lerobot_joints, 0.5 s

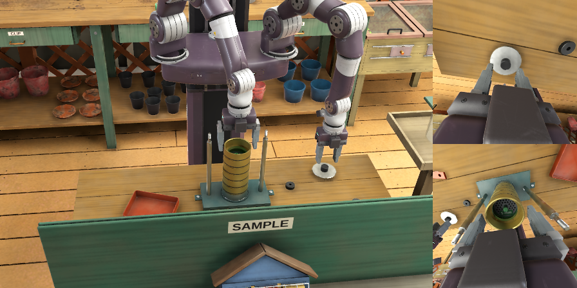R joints -29 19 45 81 0 34 28, 408 0 215, 0 0 -100, 0 -100 0, 94. L joints 29 42 41 99 -6 -3 -23, 319 331 63, 1 0 -100, 1 -100 0, 50. Torso joints 832. Base. Camera 1605 -217 1168, -78 10 -62, 11 99 2
{"right_j1.pos": -28.5, "right_j2.pos": 19.2, "right_j3.pos": 45.2, "right_j4.pos": 81.0, "right_j5.pos": 0.0, "right_j6.pos": 34.3, "right_j7.pos": 28.3, "right_grip.pos": 100, "left_j1.pos": 28.9, "left_j2.pos": 41.8, "left_j3.pos": 41.0, "left_j4.pos": 99.4, "left_j5.pos": -5.8, "left_j6.pos": -2.7, "left_j7.pos": -22.6, "left_grip.pos": 54, "t1.pos": 831.6, "forward.pos": 0.0, "left.pos": 0.0, "turn_left.pos": 0.0}

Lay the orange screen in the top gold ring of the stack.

{"right_j1.pos": -23.5, "right_j2.pos": 27.5, "right_j3.pos": 39.2, "right_j4.pos": 71.4, "right_j5.pos": 0.0, "right_j6.pos": 41.6, "right_j7.pos": 28.1, "right_grip.pos": 39, "left_j1.pos": 28.8, "left_j2.pos": 41.9, "left_j3.pos": 40.9, "left_j4.pos": 99.3, "left_j5.pos": -5.8, "left_j6.pos": -2.6, "left_j7.pos": -22.6, "left_grip.pos": 54, "t1.pos": 831.6, "forward.pos": 0.0, "left.pos": 0.0, "turn_left.pos": 0.0}
